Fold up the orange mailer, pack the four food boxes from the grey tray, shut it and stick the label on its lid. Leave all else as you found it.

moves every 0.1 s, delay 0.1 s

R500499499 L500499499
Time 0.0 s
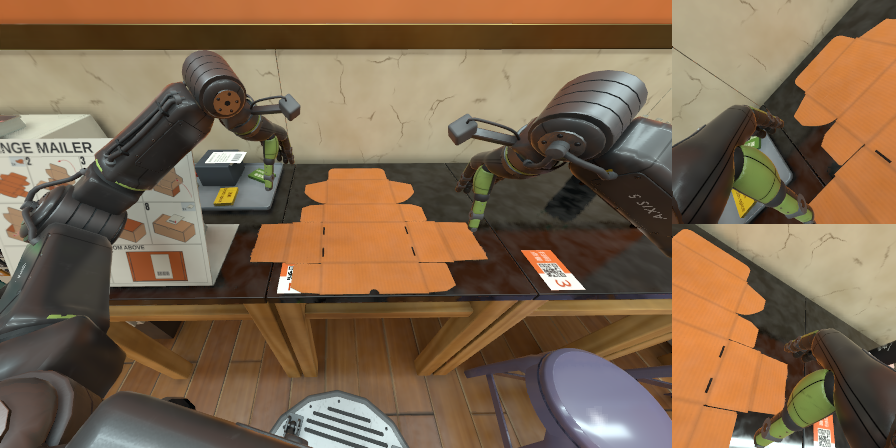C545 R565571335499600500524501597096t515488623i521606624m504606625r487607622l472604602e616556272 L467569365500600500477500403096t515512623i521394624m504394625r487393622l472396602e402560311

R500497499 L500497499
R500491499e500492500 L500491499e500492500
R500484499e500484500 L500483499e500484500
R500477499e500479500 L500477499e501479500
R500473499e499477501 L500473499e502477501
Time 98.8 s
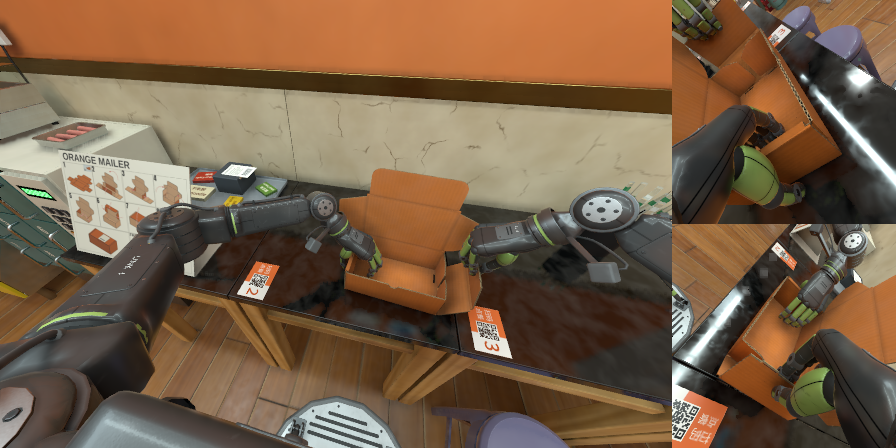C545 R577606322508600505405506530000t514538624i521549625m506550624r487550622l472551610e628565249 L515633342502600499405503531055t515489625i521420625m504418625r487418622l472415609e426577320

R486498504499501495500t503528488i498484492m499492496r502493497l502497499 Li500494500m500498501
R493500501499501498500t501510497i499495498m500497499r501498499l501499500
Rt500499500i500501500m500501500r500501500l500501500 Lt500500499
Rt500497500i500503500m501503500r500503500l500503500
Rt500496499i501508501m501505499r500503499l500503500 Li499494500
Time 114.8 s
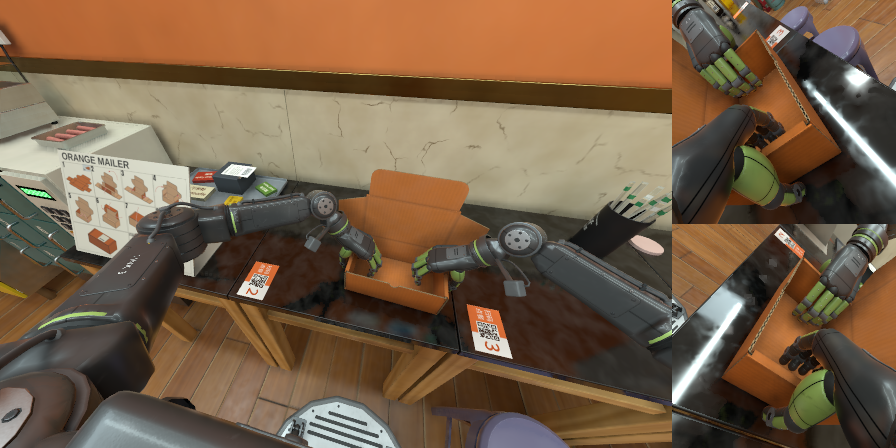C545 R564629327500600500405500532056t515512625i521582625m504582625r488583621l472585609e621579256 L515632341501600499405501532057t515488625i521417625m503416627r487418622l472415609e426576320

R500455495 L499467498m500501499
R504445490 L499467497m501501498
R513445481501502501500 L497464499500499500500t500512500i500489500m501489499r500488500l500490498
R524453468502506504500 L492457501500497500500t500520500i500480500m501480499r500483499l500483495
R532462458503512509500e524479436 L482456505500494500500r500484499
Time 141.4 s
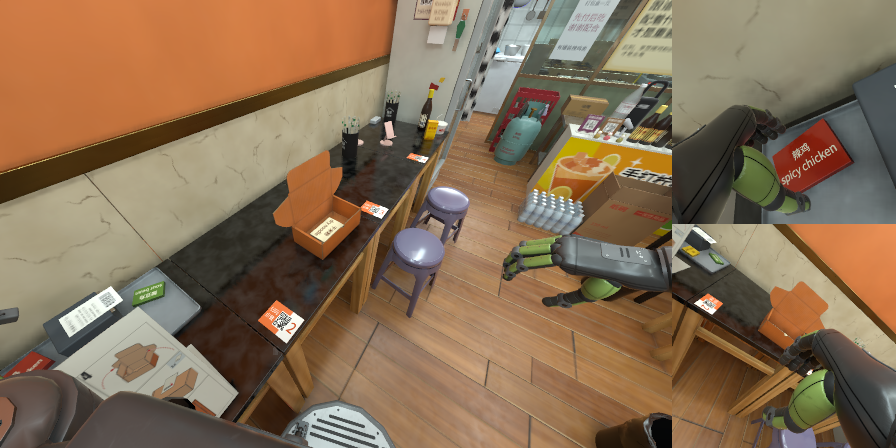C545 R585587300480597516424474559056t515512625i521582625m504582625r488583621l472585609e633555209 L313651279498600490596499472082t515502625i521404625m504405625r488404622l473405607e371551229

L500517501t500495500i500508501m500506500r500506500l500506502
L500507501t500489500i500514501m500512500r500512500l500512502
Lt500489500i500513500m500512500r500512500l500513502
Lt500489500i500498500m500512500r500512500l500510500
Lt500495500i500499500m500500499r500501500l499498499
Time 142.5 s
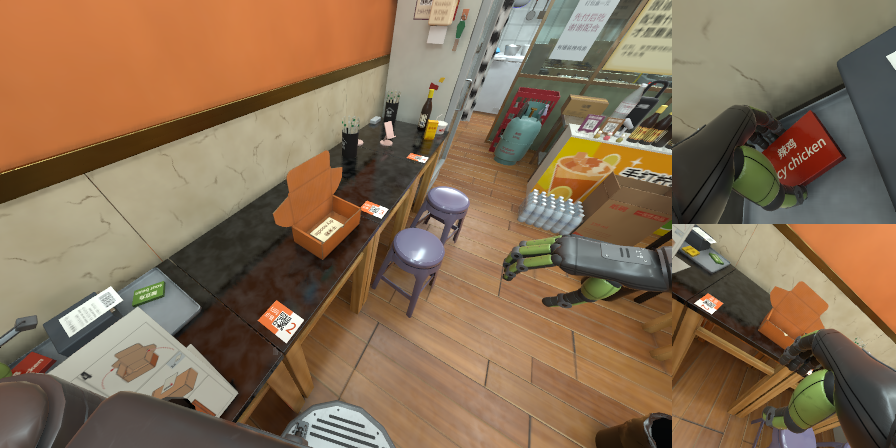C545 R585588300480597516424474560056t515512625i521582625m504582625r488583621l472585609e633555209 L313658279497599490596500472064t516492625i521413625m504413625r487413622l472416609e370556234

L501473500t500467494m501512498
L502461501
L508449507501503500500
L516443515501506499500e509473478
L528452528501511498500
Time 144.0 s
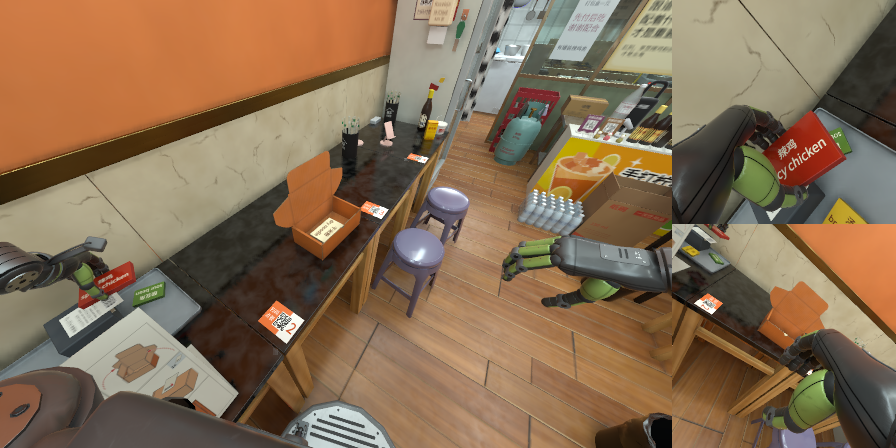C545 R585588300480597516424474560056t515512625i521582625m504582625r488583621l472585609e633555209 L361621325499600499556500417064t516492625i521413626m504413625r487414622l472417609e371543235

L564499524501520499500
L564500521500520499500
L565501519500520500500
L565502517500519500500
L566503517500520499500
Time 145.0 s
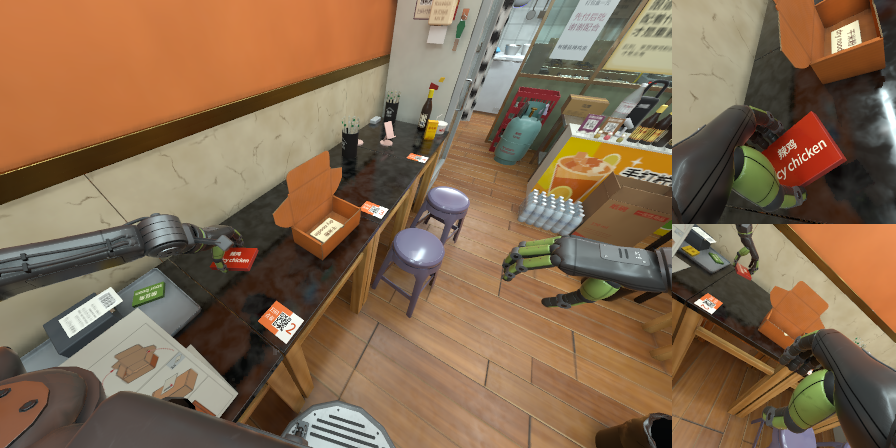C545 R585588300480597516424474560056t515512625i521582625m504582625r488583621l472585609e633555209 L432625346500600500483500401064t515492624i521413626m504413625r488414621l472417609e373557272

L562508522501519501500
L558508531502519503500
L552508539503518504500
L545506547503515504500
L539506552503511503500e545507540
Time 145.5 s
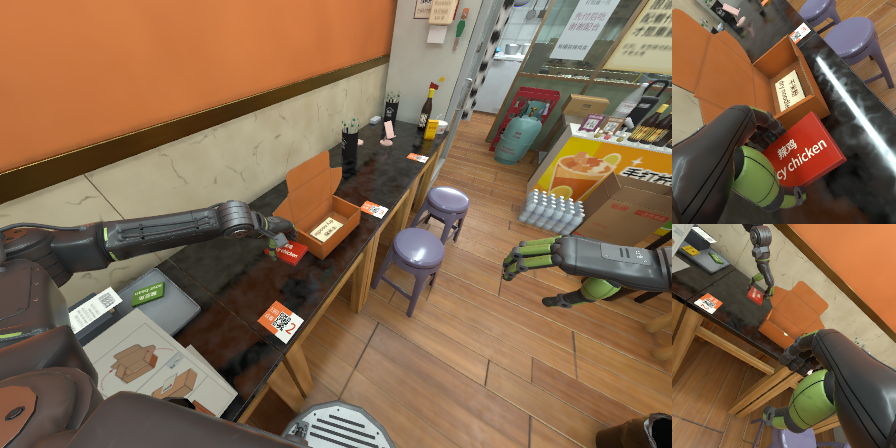C545 R585588300480597516424474560056t515512625i521582625m504582625r488583621l472585609e633555208 L464630360495600502449499414064t515492624i521413626m504413625r488414621l472417609e389567299

L535505555503507502500
L533505556503505502500
L531504555
L529502553
L522500544
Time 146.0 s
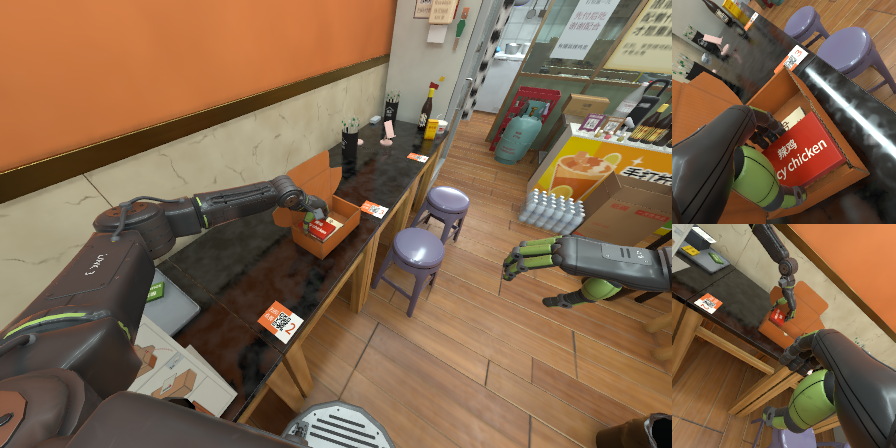C545 R585588300480597516424474560056t515512625i521582625m504582625r488583621l472585609e633554208 L484634390491599506437499422064t515492624i521413626m504413625r488414621l472417609e418571318

L515499533
L506499518
L500498506
hold
Lt501467494
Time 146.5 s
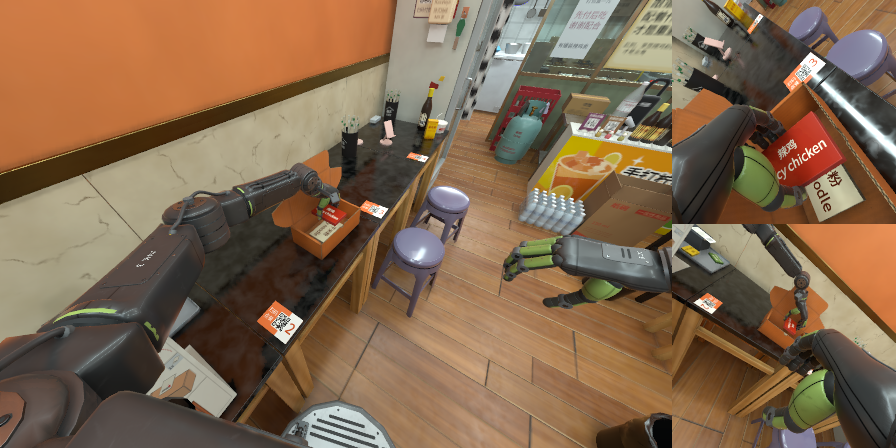C545 R585588300479597516424474560056t515512625i521582625m504582625r488583621l472585609e632554208 L492634404491599506438499422064t515492624i521413626m504413625r488414621l472417609e436573323

L498499500
hold
L498504499
L495518499
L493530500
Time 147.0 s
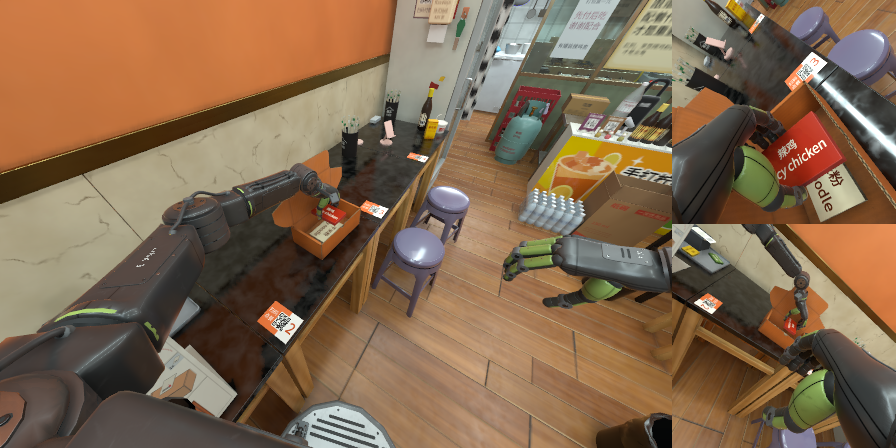C545 R585588300479597516424474560056t515512625i521582625m504582625r488583621l472585609e632554208 L492635405492599507438500422064t515492624i521413626m504413625r488414621l472417609e436574323

L493534500e512515497
L495530499
L496521499
L498513498t501480498i499511499m500507499r500503500
Lt500497500i500502500m500501500r500501500
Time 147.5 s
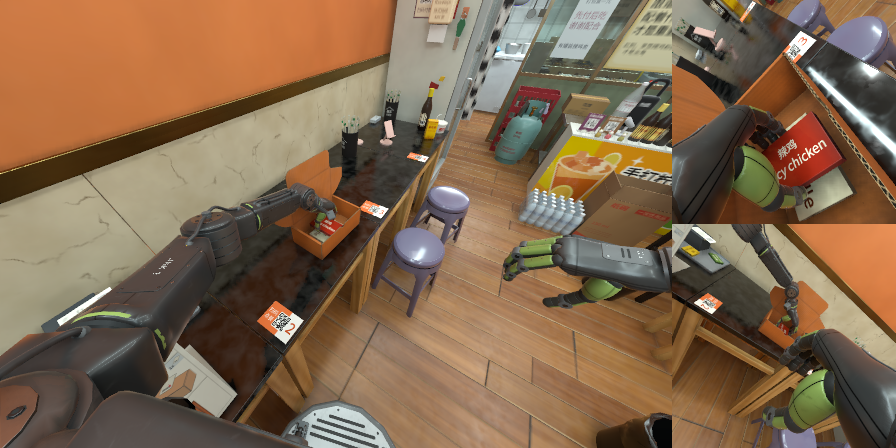C545 R585588300479597516424474560056t515512625i521582625m504582625r488583621l472585609e632554208 L489651405492599506438500422064t515492624i521413626m504413625r488414621l472417609e441581321

Lt500502500i500498500m500498500r500498500l500498500
Lt500503500i500496500m500496500r500496500l500496500
Lt500508500i500492500m500492500r500492500l500493500
L499499499i500492500r500494500l500490498
Lt500504500i500498500m500497500
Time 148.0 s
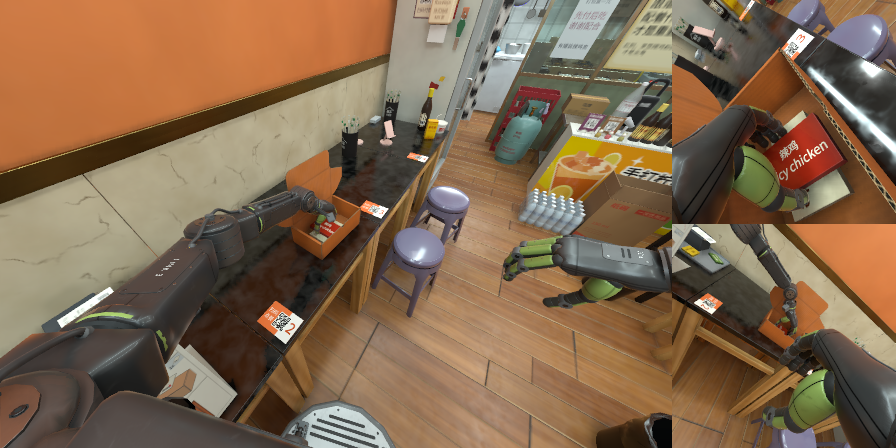C545 R585588300480597516424474560056t515512625i521582625m504582625r488583621l472585609e632554208 L489652405492599507438500422073t515497624i521409626m504409625r488410621l472413609e442582321

Lt500499500m500501500
L499492498
L500476498
L497462493t500498500r500504500l501503501
L490458481t500489501i500505501m500503500
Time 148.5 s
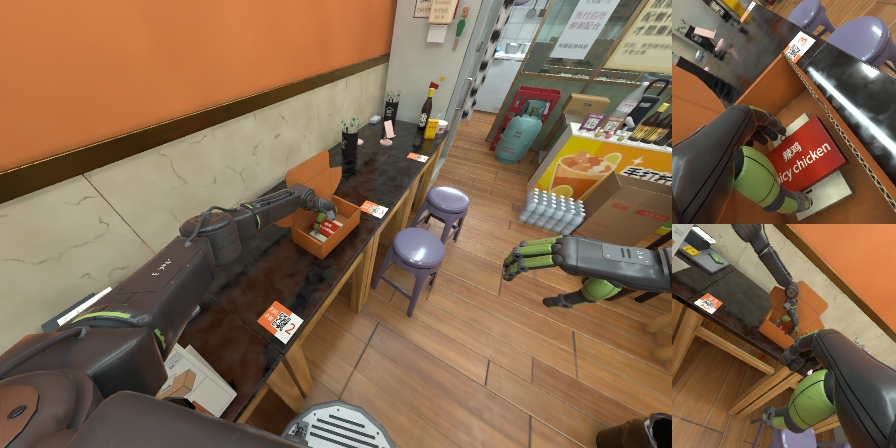C545 R585588300479597516424474560056t515512625i521582625m504582625r488583621l472585609e632554208 L489648405492599507438500422078t515500624i521407626m504407626r488406621l472405607e440580321

L483461471t500497500i500501500m500501500e451477494
L476471460m500501500e446480487
L469483449t500496500i500501500m500502500
L464492442498500499500t499500500i500502500
L461494440497500498500t500491500i500504500m500503500
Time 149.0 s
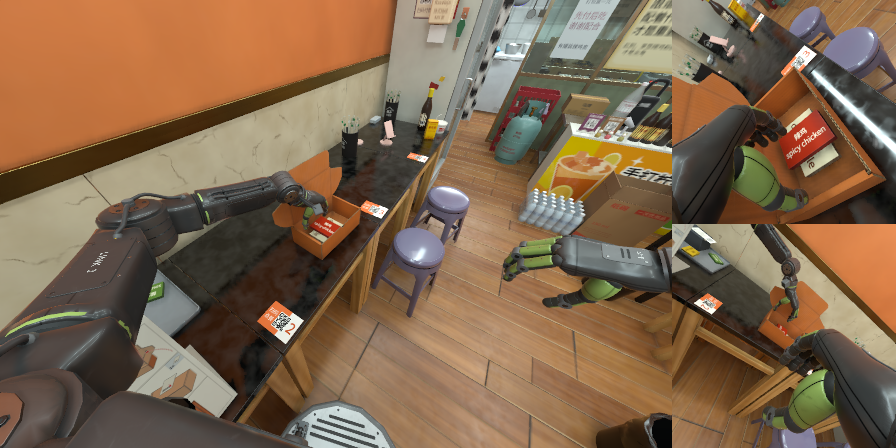C545 R585588300479597516424474560056t515512625i521582625m504582625r488583621l472585609e633554208 L480631388491599508438501422072t515495625i521408626m504409626r488410621l473408608e412569316

L459495440496499497500t500503500i500501500m500501500
L458494442496499496500
L452492448496499496500
L444491455496499496500
L438490466496498497500
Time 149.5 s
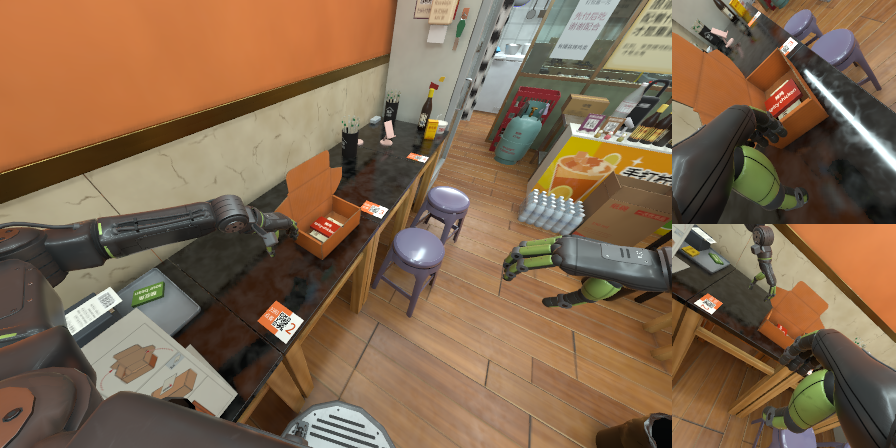C545 R585588300479597516424474560056t515512625i521582625m504582625r488583621l472585609e633554208 L457628357497600504439501421069t515495625i521411626m504411626r488410621l473408608e384565292

L433490476497498498500
L432490482499498499500
L430490484499497500500
L431491482499497500500e490486454
L431493479500497500500
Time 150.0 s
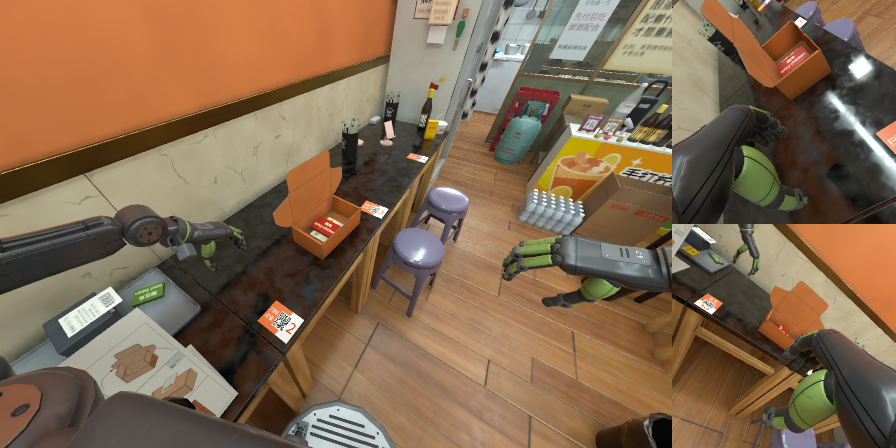C545 R585588300480597516424474560056t515512625i521582625m504582625r488583621l472585609e633555209 L423623344500600500442500418070t515496625i521411626m504411626r488410621l473408608e370553263

L434495475500498500500
L435496470499498501500
L438498467499498501500e502498460
L440501464500497501500e503504464
L448508457500497500500
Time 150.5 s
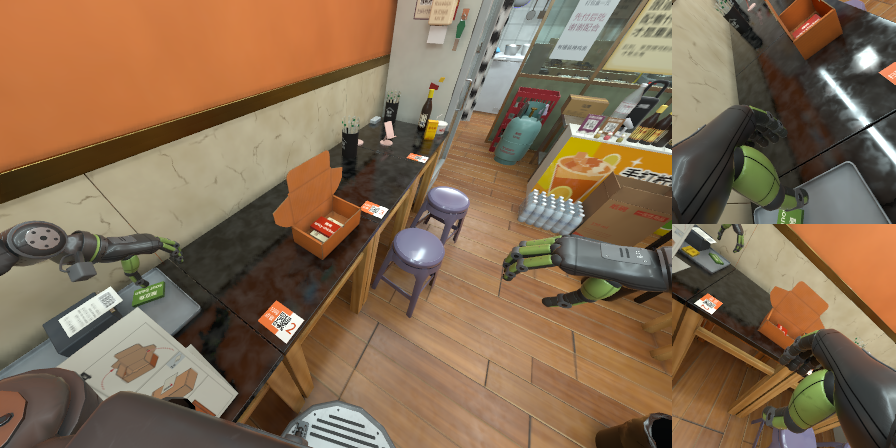C545 R585587300480597516424474560056t515512625i521582625m504582625r488583621l472585609e633554209 L384620327500600500447500415070t515496625i521411626m504411626r488410621l473408608e370549236

L458518451500498500500
L473523454499498501500
L489520466
L498513480
L500505493
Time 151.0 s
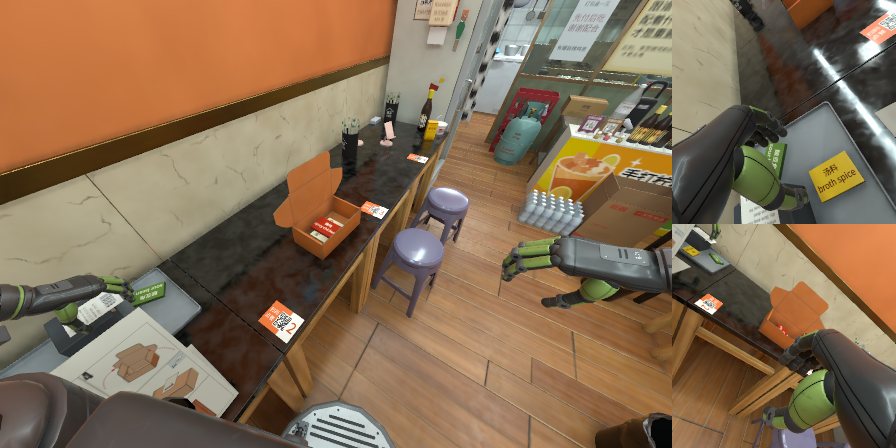C545 R585588300480597516424474559056t515512625i521582625m504582625r488583621l472585609e633555209 L368630307500600500450500413070t515496625i521411626m504411626r488410621l473408608e373553222

hold
L501499501
hold
L501508499
L502522498
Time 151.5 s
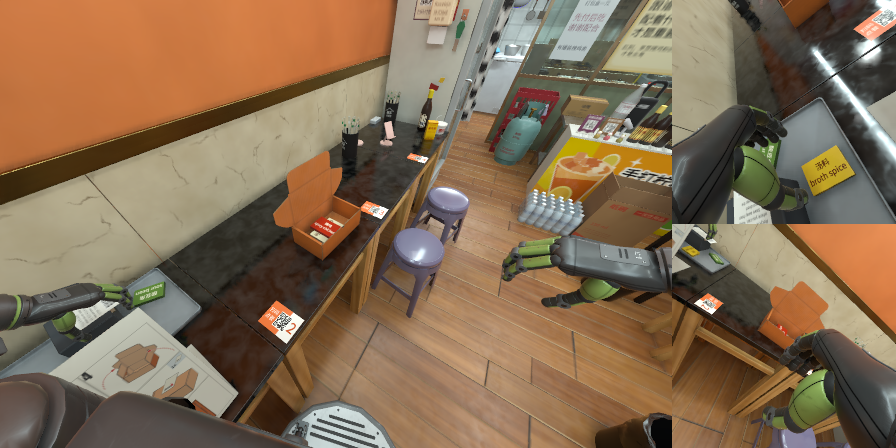C545 R585588300480597516424474560056t515512625i521582625m504582625r488583621l472585609e633555209 L368631305500600500450500413070t515496625i521411626m504411626r488410621l473408608e373553221

L503531499
L503533498
L502534498
L501537499
L500532500
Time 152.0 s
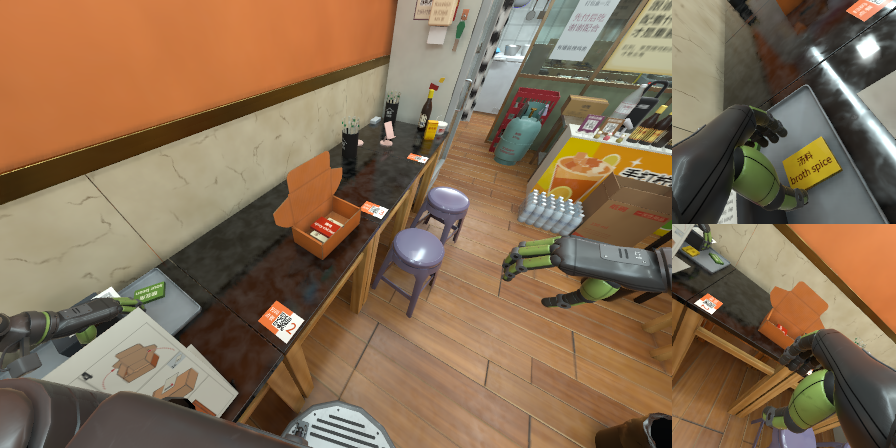C545 R585588300480597516424474559056t515512625i521582625m504582625r488583621l472585609e633555209 L369647304500600500450500413070t515496625i521411626m504411626r488410621l473408608e372560224

L500523501i500499500m500501500r500502500l500503501
L501512500t500490500i500510500m500512500r500513500l500516501
L501503500
Lt500491499m500512500r500512500l500512500
Lt500491500i500510500m500512500r500512500l500504500
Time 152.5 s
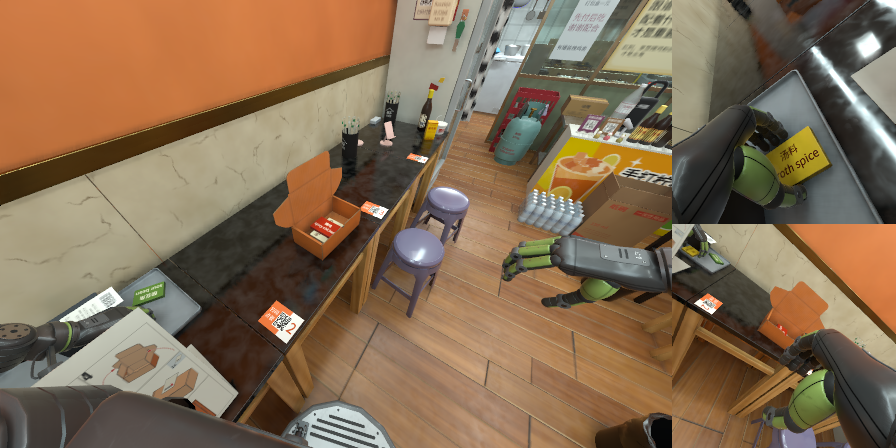C545 R585588300480597516424474560056t515512625i521582625m504582625r488583621l472585609e633555209 L369658304500600501450501413057t515489625i521416626m504419626r488420621l473422609e372566227

Lt500503500i500511500m500500499r500499500l500505500
L499502498i500511500m500498500l500505500
Lt499493499i500502499m500503499r500501500l500501500
Lt500479497i500508498m500508499r500502500
Lt502467494i500514497m500511498r500504499
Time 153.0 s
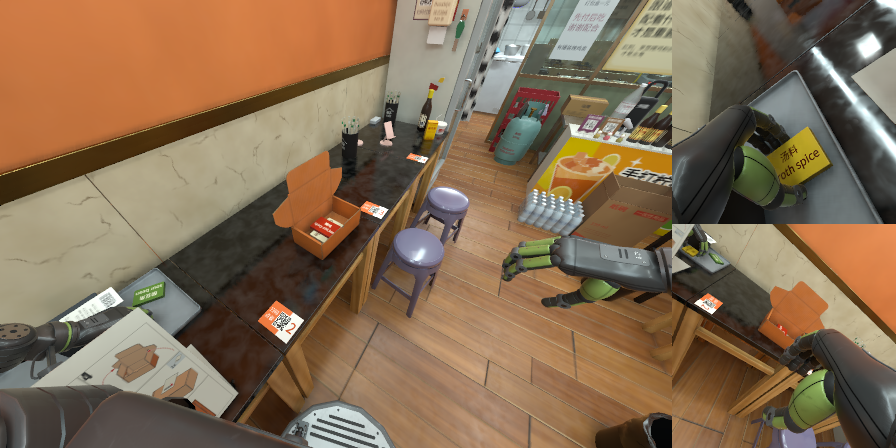C545 R585588300480597516424474560056t515512625i521582625m504582625r488583621l472585609e633555209 L369658305501600501450501413053t516491625i521423626m504422625r487422622l473429609e372566227

Lt502467493i500517497r500505499
L500498499t502468492i500519496m500513497l500501500
L500491499l500502500
L500478500
L501465500t500468492
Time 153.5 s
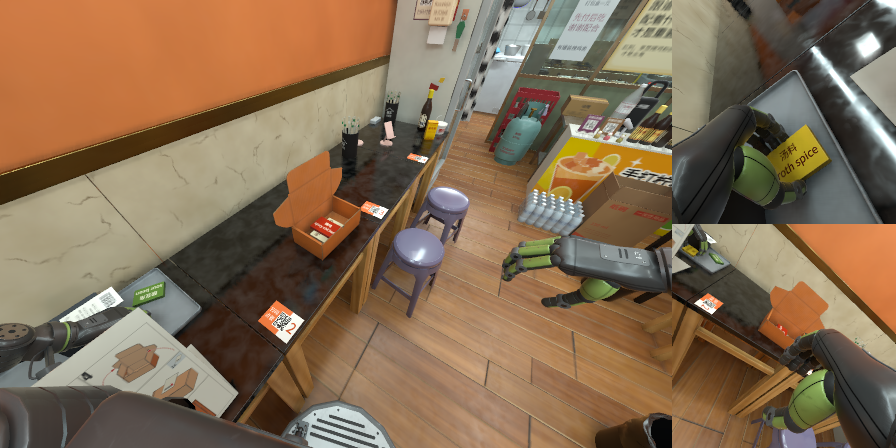C545 R585588300480597516424474560056t515512625i521582625m504582625r488583621l472585609e633555209 L369656304500600501450501413048t517486624i521423625m503424625r487425621l472428609e372565227

L502452504
L502441511
L506442523
L512452537500501499500
L525467546500502499500
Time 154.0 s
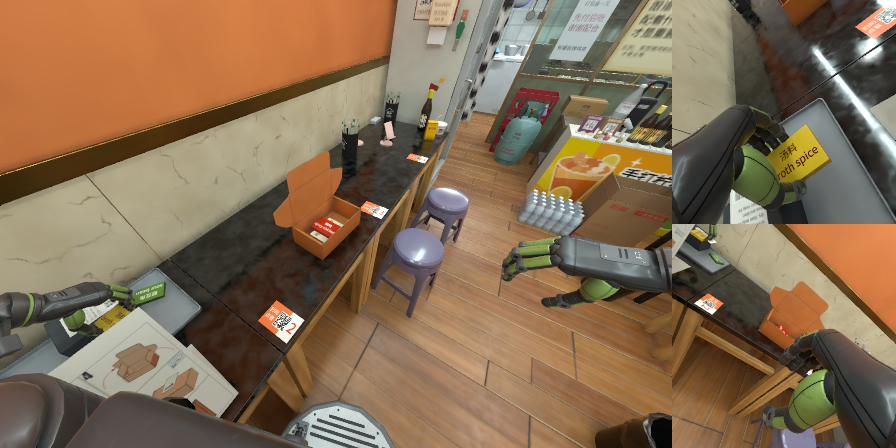C545 R585588301480597516424474559056t515512625i521582625m504582625r488583621l472585609e633555209 L370631309499600500450500413048t517487624i521423625m503424625r487425621l472429609e372553224

L541483548500503500500
L553493543500503500500
L559498537500502500500t499468492m501512497r501504499
L563500532500502500500
L565502528501503500500
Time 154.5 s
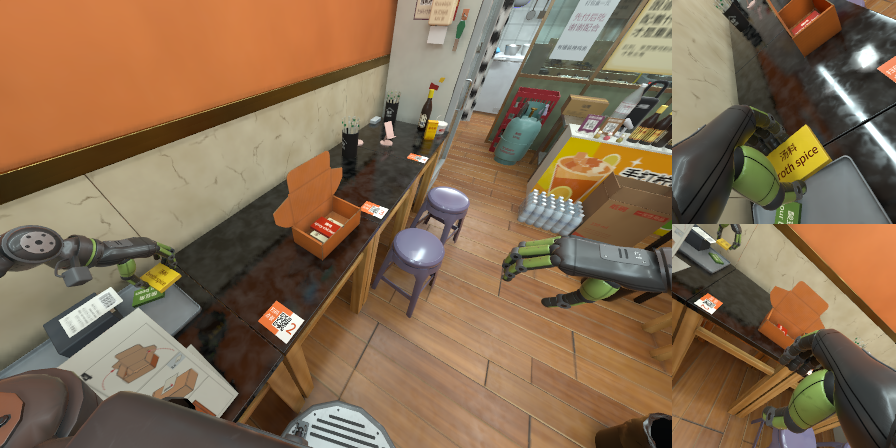C545 R585588300480597516424474560056t515512625i521582625m504582625r488583621l472585609e633555209 L392622331500600499447499415048t517487624i521423625m504424625r487425621l472429609e369549243

L565504523501503499500
L566505519500502499500
L567506515500502500500
L568508511501502500500
L568509512501502499500
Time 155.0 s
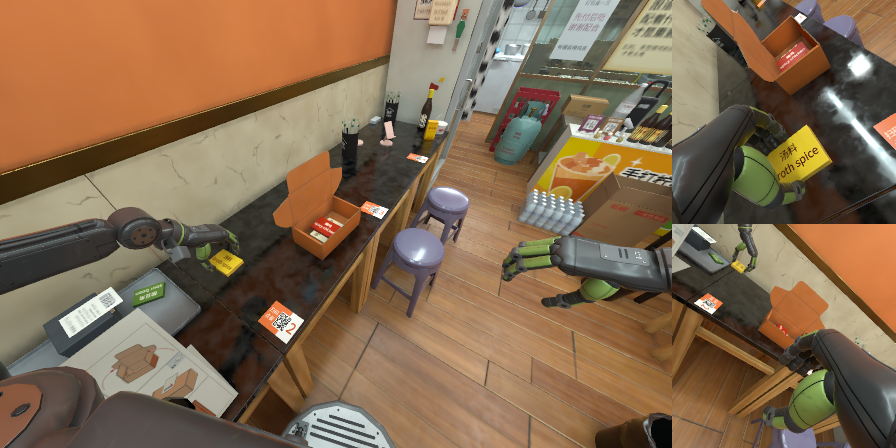C545 R585588300480597516424474560056t515512625i521582625m504582625r488583621l472585609e633555209 L427624344500600499442499418048t517487624i521423625m504424625r488425621l472429609e371555266

L565509516500502499500
L561509524500502500500
L556508534501502500500e538520554
L549507544e542513551
L542506552501501500500e546512546
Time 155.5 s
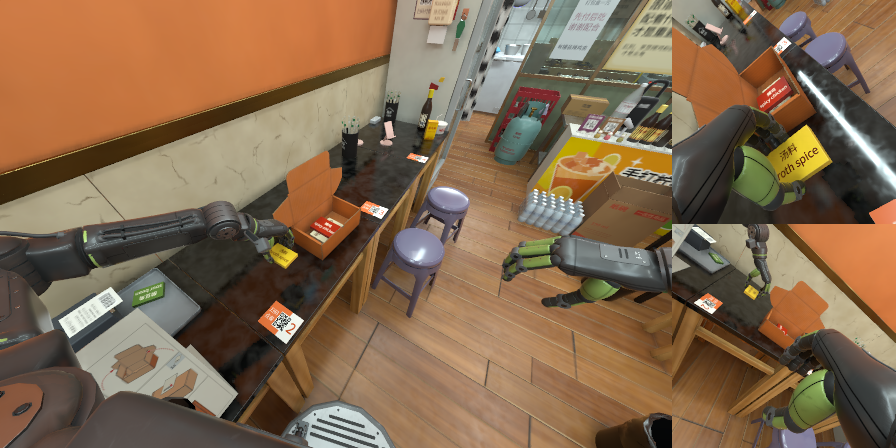C545 R585588300480597516424474560056t515512625i521582625m504582625r488583621l472585609e633555208 L462630356500600499439499421048t517487624i521423625m504424625r488425621l472429609e386567294

L537506556e550513541
L535505557e553510536
L532504555501500500500e555508531
L529503553e557506526
L524502548
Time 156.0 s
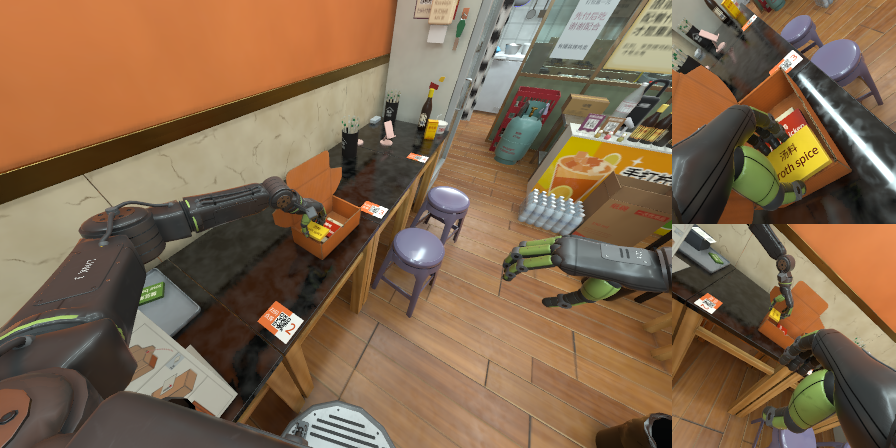C545 R585588300480597516424474560056t515512625i521582625m504582625r488583621l472585609e633554208 L483634385500600499438499422048t517487624i521423625m504424625r488425621l472429609e413572316

L519499539
L512499527
L504499514
hold
L496498500
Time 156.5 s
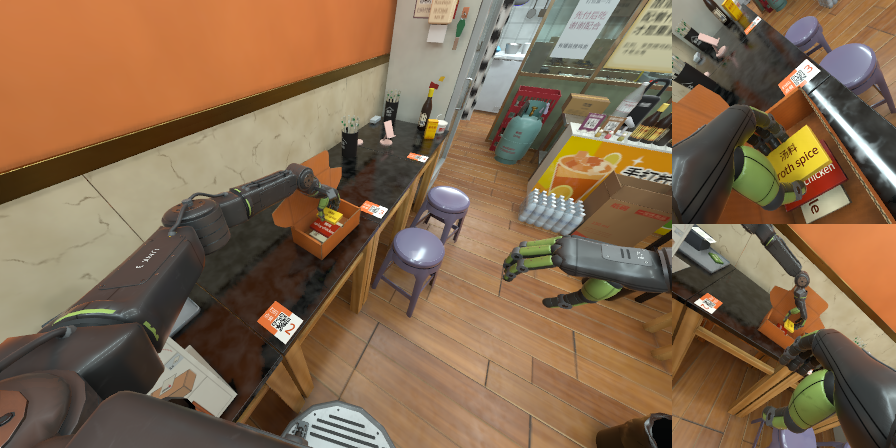C545 R585588300479597516424474560056t515512625i521582625m504582625r488583621l472585609e632554208 L493635403500600499438499422048t517487624i521423625m504424625r488425621l472429609e436574322

hold
L497505500
L494524500
L491537499
L493530499
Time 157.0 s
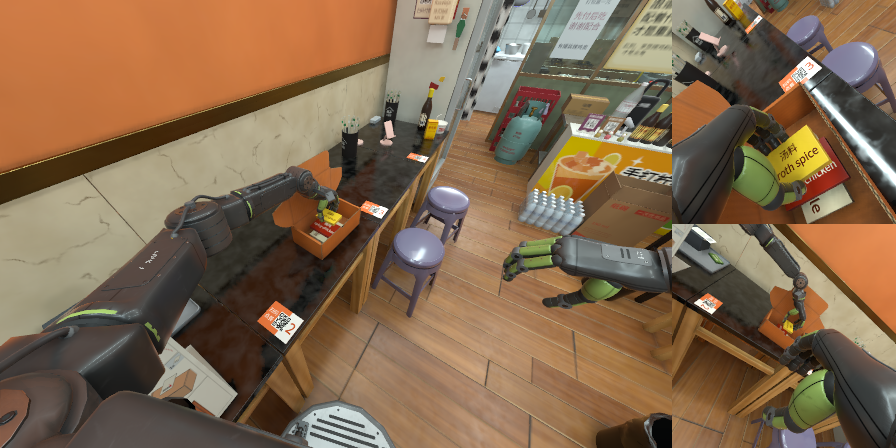C545 R585588300480597516424474560056t515512625i521582625m504582625r488583621l472585609e632554208 L492639403500600500438500422048t517487624i521423625m504424625r488425621l472429609e437576322

L497516499t499478496i500512498m500508498r500503500
Lt500495500i500503500m500502500r500501500
Lt500501500i500498500m500498500r500498500l500498500
Lt500503500i500496500m500496500r500496500l500496500
L499499499t500505500i500493500m500493500r500492500l500490500
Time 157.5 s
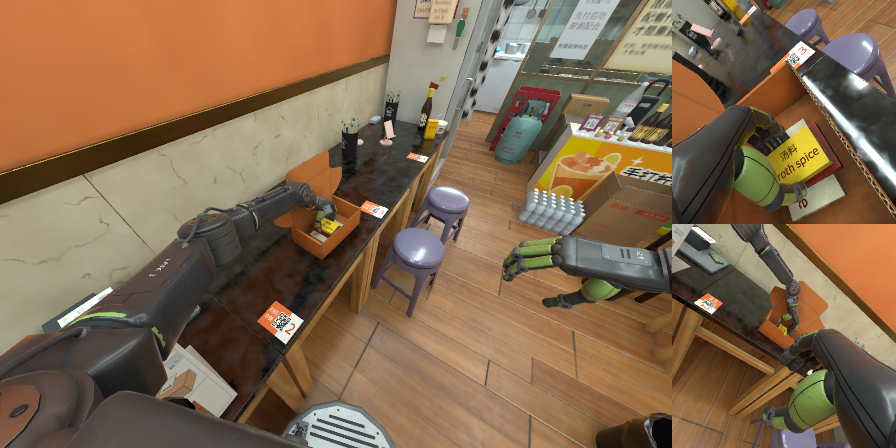C545 R585588300479597516424474560056t515512625i521582625m504582625r488583621l472585609e632554208 L490648403500600500438500421051t517489624i521422625m504423626r488424622l472429609e440581321

Lt499506500i500490500m500490500r500491500l501487500
Lt499504500i500495500m500494500r500493500
Lt499500500
L499494499
L500479498l500498500
